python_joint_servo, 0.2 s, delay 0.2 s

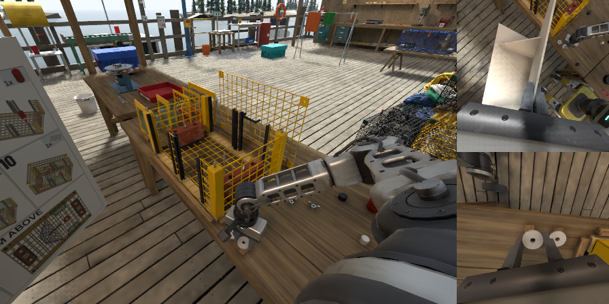R joints 41 64 -81 105 -121 63 -62, 334 -311 764, 0 0 -100, 95 32 0, 38. L joints 116 43 -65 105 -62 104 18, 361 128 1300, 19 -29 -94, -83 -56 0, 3. Torso joints 468. Base. Head -40 36. Camera 107 -56 1357, 62 -52 -59, -64 -77 0
right.servo_j([0.723, 1.119, -1.411, 1.829, -2.114, 1.098, -1.084])
right.gripper.move(0.038)
left.servo_j([2.025, 0.755, -1.140, 1.832, -1.086, 1.816, 0.309])
left.gripper.move(0.003)
torso.move(0.468)
base.move(0.000, 0.000, 0.000)
head.move(-0.698, 0.628)

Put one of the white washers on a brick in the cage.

right.servo_j([0.903, 0.900, -1.368, 1.702, -2.024, 1.304, -1.271])
right.gripper.move(0.035)
left.servo_j([2.028, 0.754, -1.139, 1.832, -1.087, 1.818, 0.310])
left.gripper.move(0.000)
